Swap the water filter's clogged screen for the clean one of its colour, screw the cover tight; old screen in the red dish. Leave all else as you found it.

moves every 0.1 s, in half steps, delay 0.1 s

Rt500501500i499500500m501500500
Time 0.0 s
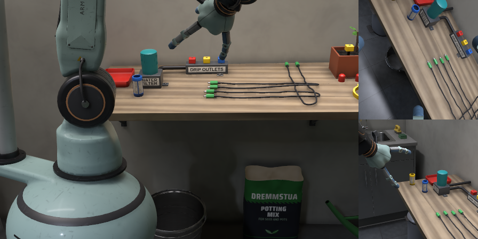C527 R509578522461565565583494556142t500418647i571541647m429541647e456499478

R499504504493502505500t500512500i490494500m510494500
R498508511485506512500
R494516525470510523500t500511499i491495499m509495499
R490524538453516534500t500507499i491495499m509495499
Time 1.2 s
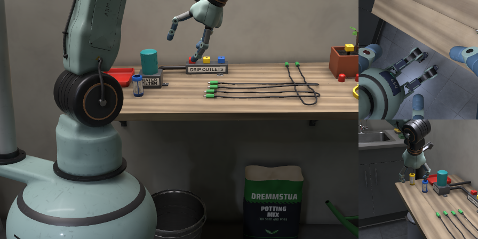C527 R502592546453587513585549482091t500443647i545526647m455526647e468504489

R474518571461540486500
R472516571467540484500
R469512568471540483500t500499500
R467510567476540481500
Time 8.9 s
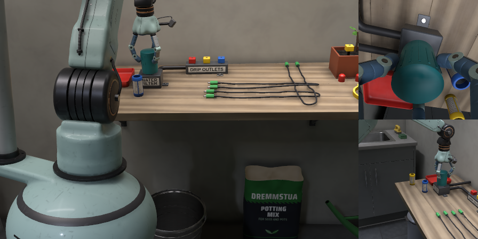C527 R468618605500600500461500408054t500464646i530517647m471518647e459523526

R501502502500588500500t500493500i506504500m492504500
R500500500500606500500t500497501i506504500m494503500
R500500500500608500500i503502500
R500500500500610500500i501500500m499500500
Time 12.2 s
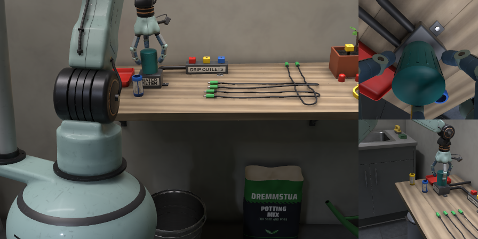C527 R468619605500600500516500401068t500458647i537521647m463521647e459524526

Rt500513500i489494500m511494500
R500500500500496500500t500503499i498499500m502499500
R499500498500478500500t500513495i485491494m515491494
R499500498500456500500t500524490i472483486m528484486
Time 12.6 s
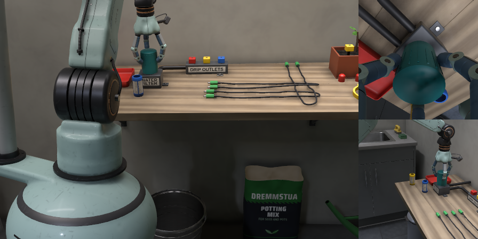C527 R468618606500600500517500402054t500466648i531518648m470518648e459523526

R500498500500426500500t500532485i463478478m537479478
R500496500500404500500i464478479m536480479
R502494499502396499500i465478479
R502494499502394499500
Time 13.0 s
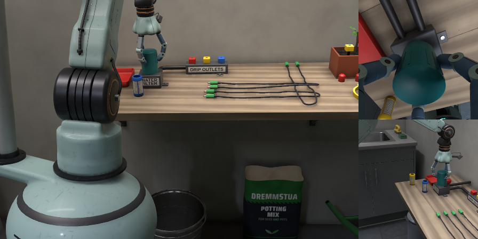C527 R468618605500600500563500422051t500468647i529518647m471516647e459524526

R502494499500394500500
R500492500500394500500
R500492500502394499500
R500492500502394499500
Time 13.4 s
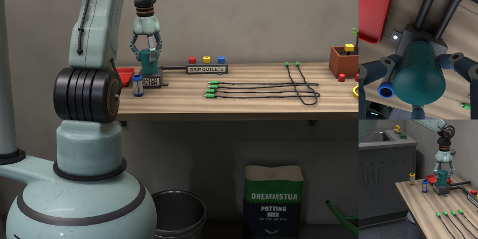C527 R468618605500600499598500480051t500468647i529518647m471516647e459524526

R501492502500394500500
R501492502500394500500
R501492502502394499500i466476479
R501492502502392499500
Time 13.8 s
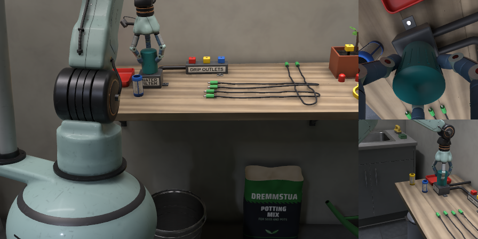C527 R468618605500600499578500563051t500468647i529518647m471516647e459523526

R501492502500394500500
R499492503500394500500
R498492501500394500500
R498492501501394502500
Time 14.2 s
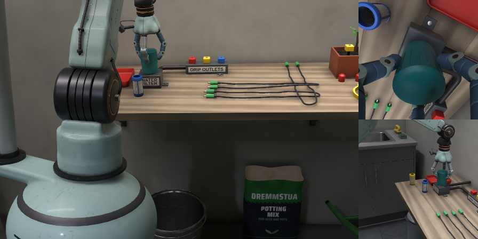C527 R469618605500600500509500600051t500467647i530518647m471516647e459523526

R498492501501394502500
R498492501502394499500
R498492501502394499500
R498492501500394500500
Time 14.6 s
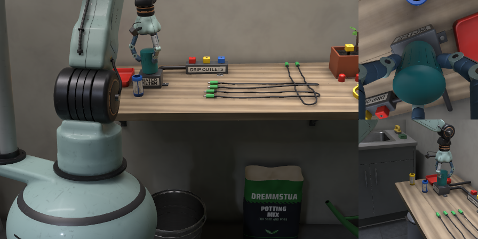C527 R469618605500600500436500577051t500467647i530518647m471516647e459523526

R498492501500394500500
R497492499500394500500
R497492499500394500500
R497492499500394500500
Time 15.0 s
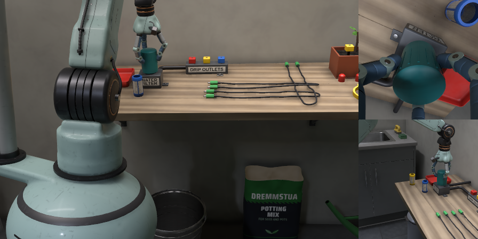C527 R469618606500600500400500508051t500467647i530517647m471516647e459523526

R497492499500394500500
R499492498500392500500
R499492498500392500500
R499492498500402500500
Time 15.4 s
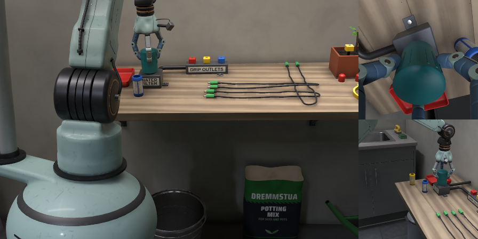C527 R469618606500600500424500434051t500467647i530517647m472517647e459523526

R499492498500438500500
hold
hold
hold
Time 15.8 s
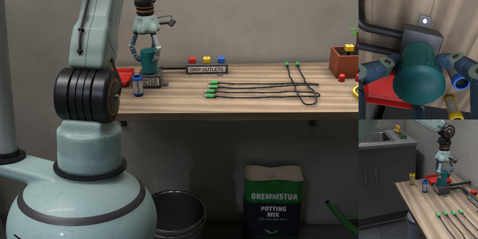C527 R468618606500600500463500407051t500467647i530517647m472517647e459523526

R501498497t500516494i481486492m519489492
R501500497t500500499i499500500m500499500
R501500497500506500500t500498500i502501500m498501500
R501502497500520500500t500497500i503502500m497502500
R500502500500554500500t500492500i507504500m493505500
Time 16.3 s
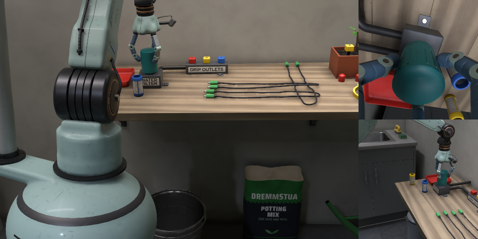C527 R469618605500600500461500408055t500465647i531518647m470517647e459523526

R500500500500588500500t500492500m493504500
R500500500500606500500t500495500i503502500m495503500
R500500500500608500500t500499500m499501500
R500502500500610500500
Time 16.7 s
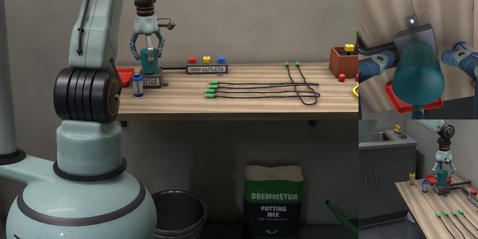C527 R469618605500600500418500443069t500457647i537521647m463521647e459523526

R500500500500610500500t500501500
R499500498498608501500
R499500498501608502500
R500500500500610500500
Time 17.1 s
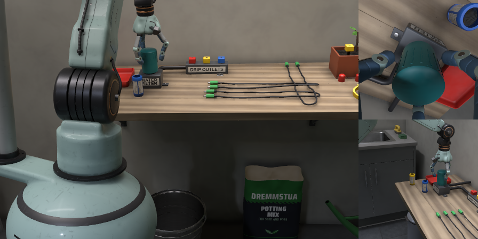C527 R469618605500600500402500521069t500458647i537521647m463521647e459523526

R500500500500608500500
R498500501500610500500
R500500500501610502500
R500500500501608502500
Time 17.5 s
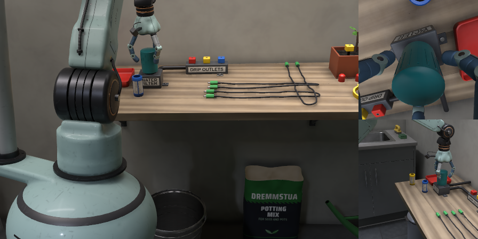C527 R469618605501600500448500585069t500458647i537521647m464521647e459523526

R500500500498608501500
R500500500498610501500
R501500502500608500500
R500500500500608500500
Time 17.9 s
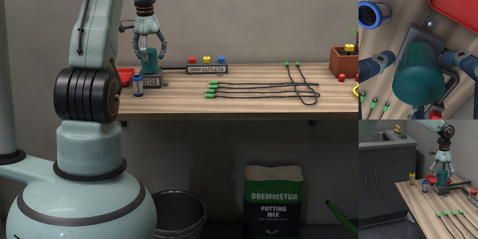C527 R468618605500600499526500597069t500458647i537521647m464521647e459523526

R500500500500610500500
R500500500500610500500
R500500500500608500500
R500500500500608500500
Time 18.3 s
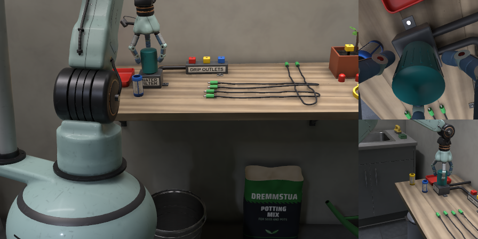C527 R469618605500600499588500547069t500458647i537521647m464521647e459523526

R500500500500610500500
R500500500500608500500
R500500500500608500500
R500500500500608500500
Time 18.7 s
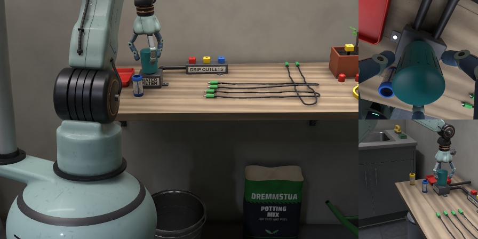C527 R469618605500600499595500469069t500458647i537521647m464521647e459524526

R500500500500608500500
R500500500500610500500
R500500500500602500500
R500500500500564500500
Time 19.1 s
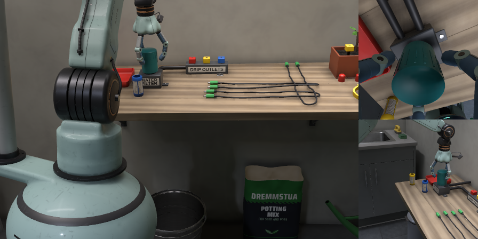C527 R469618605500600500543500410069t500458647i537521647m464521647e459523526

hold
hold
hold
R500498500t500512500i489494500m511493500
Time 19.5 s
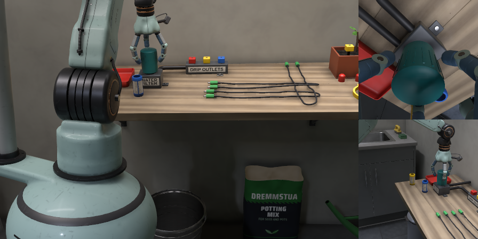C527 R469618605500600500516500401069t500458647i537521647m464521647e459523526

hold
Rt500513500i489493500m511493500
R500500500500496500500t500502499i498499499m502499499
R500500500500478500500t500513495i485491493m516491493
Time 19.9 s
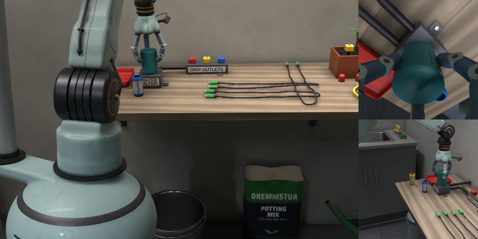C527 R469617605500600500516500401054t500466648i530518648m470518648e459523526

R500500500500456500500t500524490i472483485m529483485
R500498500500428500500t500531485i464478478m537479477
R500496500500406500500t500530486m536479478
R500494500502396499500
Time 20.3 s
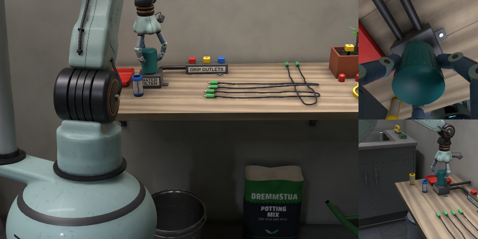C527 R468618605500600500554500416051t500467646i529517646m471517646e459523526

R502494499502394499500t500529487m536480479
R502492499500394500500
R500492500500392500500
R500492500502392499500
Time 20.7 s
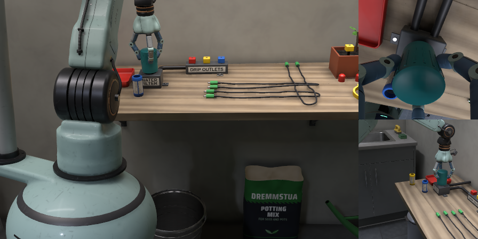C527 R468618605500600500595500470051t500467646i529517646m471517646e459523526

R500492500502394499500
R500492500500394500500
R500492500500392500500
R500492500500394500500
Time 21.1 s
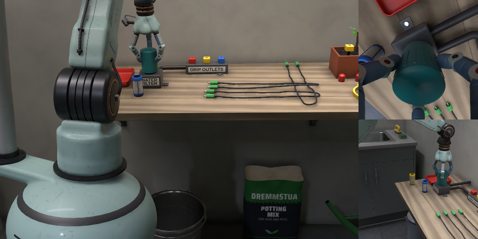C527 R468618605500600500588500547051t500467646i529517646m471517646e459523526

R500492500500396500500
R500492500500394500500
R500492500500394500500
R500492500500394500500
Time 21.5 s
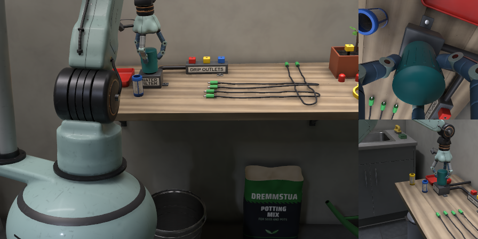C527 R469617605500600499529500596051t500467646i529517646m471517646e459523526

R500492500500392500500
R500492500500394500500
R498492501500394500500
R498492501500394500500
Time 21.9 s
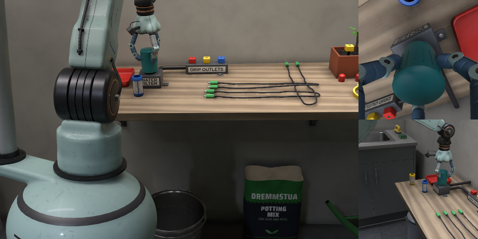C527 R469617605500600500444501583051t500467646i529517646m471517646e459523526

R500492500500394500500
R499492498500394500500
R497492499500394500500
R497492499500394500500
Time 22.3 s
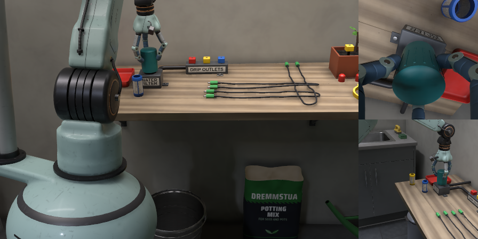C527 R469617605500600500404500528051t500467646i529517646m471517646e459523526

R499492498500394500500
R499492498500392500500
R499492498500394500500
R499492498500394500500
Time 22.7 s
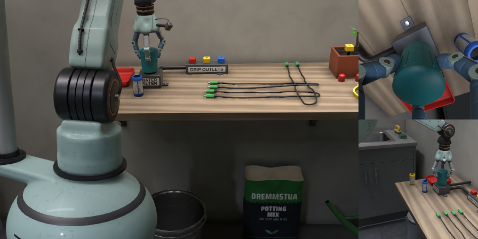C527 R469617606500600500418500443051t500467646i529517646m471517646e459523526

R499492498500400500500
R499492498500438500500
R499492498500476500500
hold
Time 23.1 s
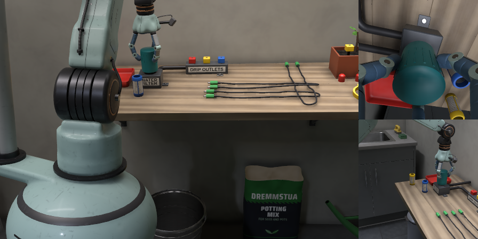C527 R469617606500600500462500408051t500467646i529517646m471517646e459523526

hold
R499496498t500522491i472484486m529484486
R499500498500502500500t500508498i490494497m510494497
R499500498500508500500t500499500i501500500m499500500
R500500500500520500500t500497500i502502500m497501500
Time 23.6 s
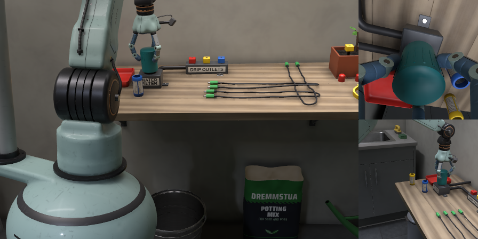C527 R469617606500600500462500407052t500467646i530517646m471517646e459523526

R502500499500554500500t500496500i504503500m496502500
R502500499500588500500t500493500i506504500m493504500
R500502500500604500500i505503500m495503500
R500502500500608500500t500496500i503501500
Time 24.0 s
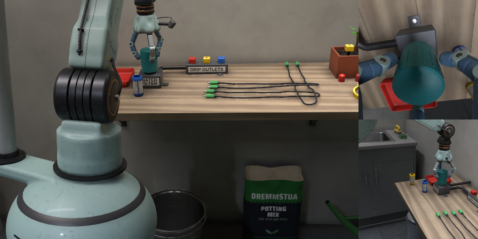C527 R469617605500600500431500428061t500462646i534520647m467519647e459523526

R500500500500608500500
R500500500500610500500
R500500500500608500500
R500500500501608502500i499500500
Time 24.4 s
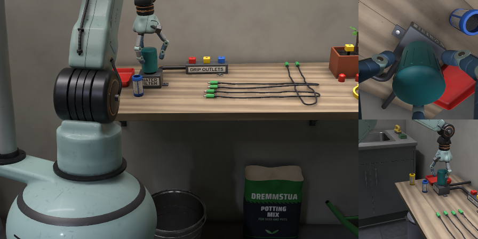C527 R469617605500600500400500501069t500458647i537521647m463521647e459523526

R500500500501608502500
R500500500498608501500
R500500500498608501500
R498500501500602500500
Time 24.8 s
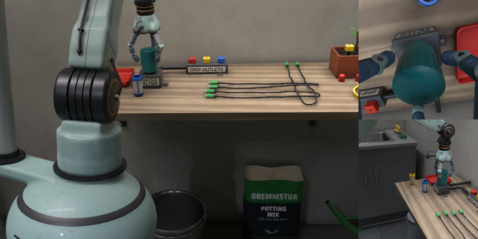C527 R469617605500600500439500579068t500458647i536521647m463521647e459523526

R499500498500566500500
R500500500
hold
hold
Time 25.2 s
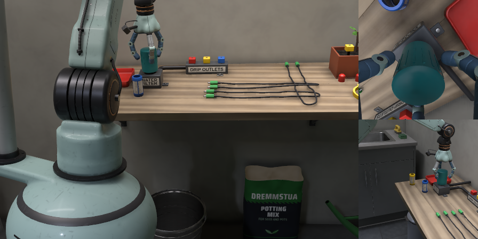C527 R469617605500600500474500597068t500458647i536521647m463521647e459523526

Rt500506500i495497500m505497500
R500498500t500503500i498499500m502499500
Rt500508498i489494497m511494497
R500498500500496500500t500504500i496498500m504498500
R499498498500478500500t500504500i496498500m504498500
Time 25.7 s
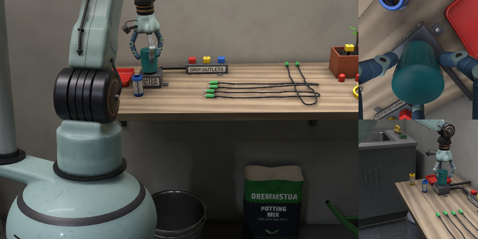C527 R469617606500600500473500596059t500462646i532519646m467519646e459523526

R500498500500456500500t500505500i493495499m506496499
R500498500500428500500t500516495i479487492m521488492
R500498500500408500500t500526489i467480482m533481482
R500498500500400500500t500528488i466480480m535481481
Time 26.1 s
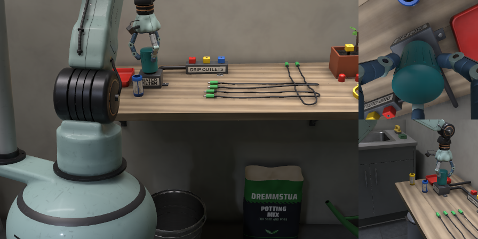C527 R469617605500600500444500583053t500465646i530517646m470517646e459523526

R500496500502398499500m534482481
R500494500502396499500t500526489
R500494500500398500500
R500494500500398500500
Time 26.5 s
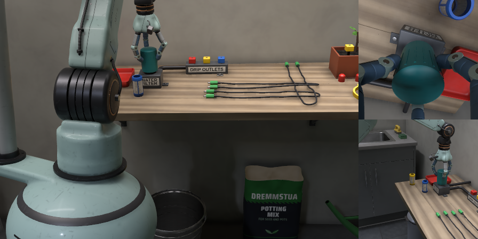C527 R469617605500600500405500532051t500467646i529517646m471516646e459523525

R500494500500398500500
R500494500502398499500
R500494500502396499500
R500494500500398500500
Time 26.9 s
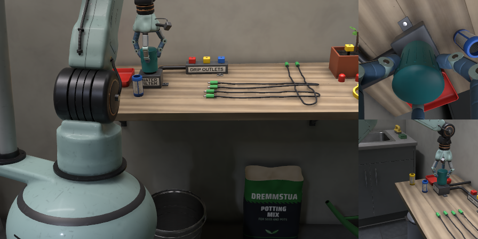C527 R469617605500600500409500458051t500467646i529517646m471516646e459523525

R500500500500406500500
R500502500500440500500
R499500498500478500500
Rm535483481
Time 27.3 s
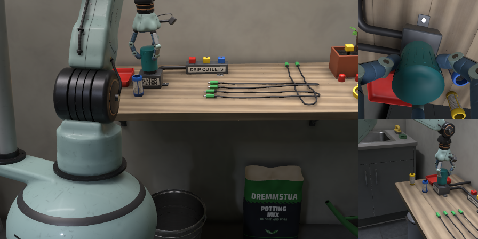C527 R469616606500600500459500409051t500467646i529517646m471516646e459523525

R500500500
R500496500
R500482500
R500462500
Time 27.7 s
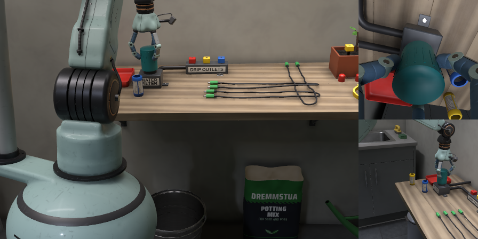C527 R468616605500600500463500407051t500467646i529517646m471517646e459523525

R500438500
R500424500
R500426500
R503434501
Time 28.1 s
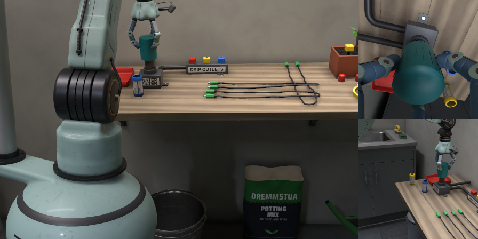C527 R469604605500600500462500407051t500467646i529517646m471517646e458520522

R510454499500504500500
R521474494500510500500
R543488489500518500500
R562496482500528500500
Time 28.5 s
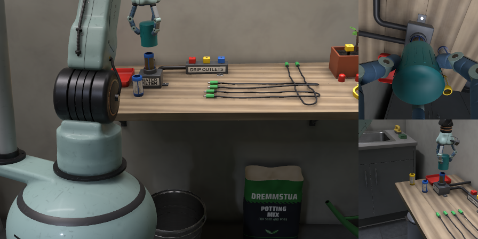C527 R471593605500600500459500409051t500467646i529517646m471517646e459518520

R573506478500534500500
R577518479499534498500i465482480
R577538479499534498500
R572556481500532500500
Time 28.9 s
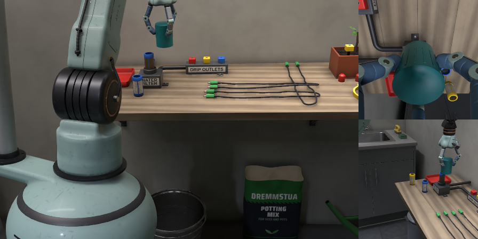C527 R485594601500600500440500420051t500467646i529517646m471517646e464518518

R562574482500528500500
R550586486500522500500
R540592488499518498500
R536592489499516498500
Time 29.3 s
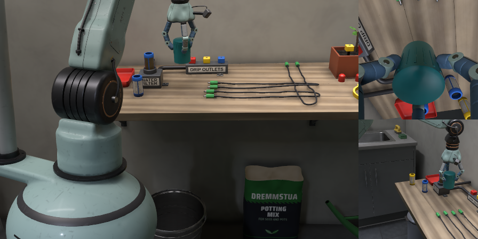C527 R499610597499600500424500435051t500467645i529517646m471517646e470521520

R529582492500512500500
R519568493500508500500
R508550497
R502532499
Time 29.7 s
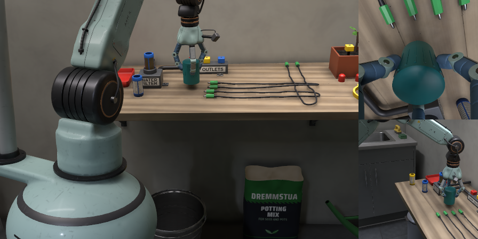C527 R505627595500600500418499442051t500467645i529517646m471517646e474527525

R500514500
hold
hold
Rt500513496i481490493m519491493
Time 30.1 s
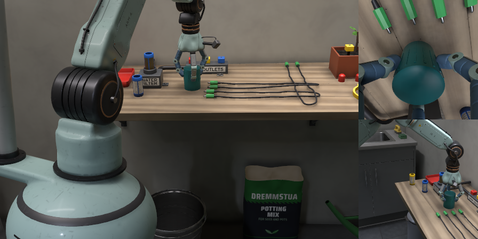C527 R506631595500600500418500442053t500466646i530518646m470517646e475528526

R500500500t500499500i499500500m501500500
Rt500498500i502501500m498501500
R498498501t500496500i503502500m497502500
R498484501t500491500i508505500m492505500
R500464500t500489500i509505500m491505500
R498440501502502499500t500493500i507503500m493504500
R494422502t500497501
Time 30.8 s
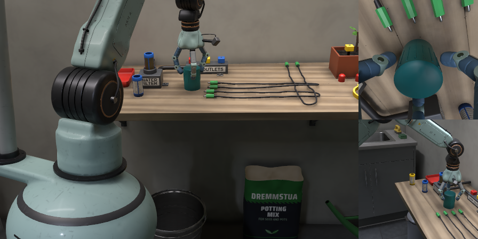C527 R505628595500600500418500442069t500457646i536522646m464521646e474527525

R485420501504502499500m499500501
R477430502506502500500
R467446503508504499500
R459466504510506499500
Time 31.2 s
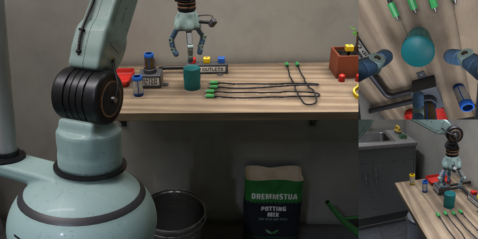C527 R503613595501600502417502444076t500454647i540522646m460523646e471520519

R439484507515508499500
R422496509521510499500
R410496509525510499500
R403494509525510499500
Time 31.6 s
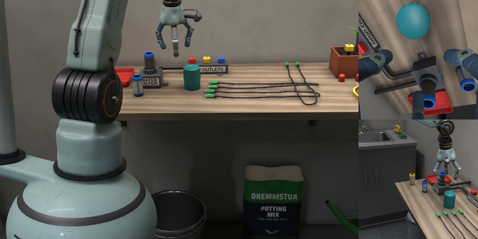C527 R490607597503599514414510449075t500454647i540522646m460523647e464514512

R412492508523510500500
R428490507519510500500
R451490505513506500500
R469496503507502502500
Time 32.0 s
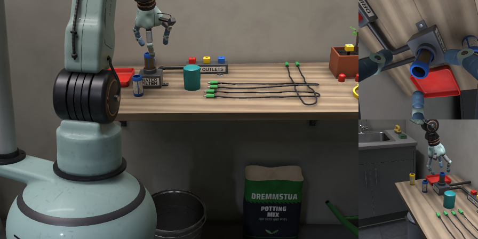C527 R472606599505595531411518459075t500454647i540522646m460523647e457508504

R486498503
hold
R500500500500500500500
hold
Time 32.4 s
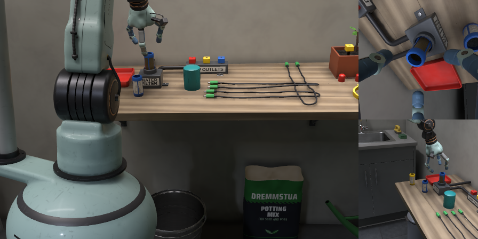C527 R468605600505594534410519460075t500454647i540522646m460523647e456507502

hold
R502518506t500506500i495498501m506497500
R502538512t500512500i490494501m511494500
R502550516t500512500i490494501
R502552518t500513500i489494500m511494500
